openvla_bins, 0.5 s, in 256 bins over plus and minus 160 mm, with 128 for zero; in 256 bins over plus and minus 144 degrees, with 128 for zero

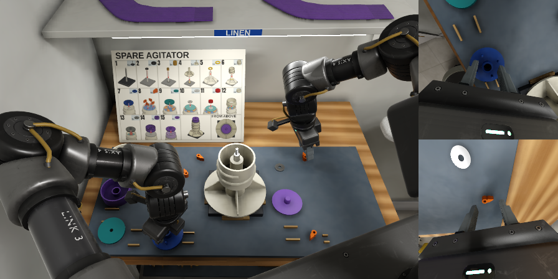R 297 30 1008, 28 63 73, -17 -71 68, 48. L -110 232 842, -10 54 83, 57 -65 49, 44. Base. Camera 814, -2 -69 -73

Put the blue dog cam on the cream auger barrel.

128 128 128 128 128 128 111 128 132 132 128 128 128 101 128 128 128
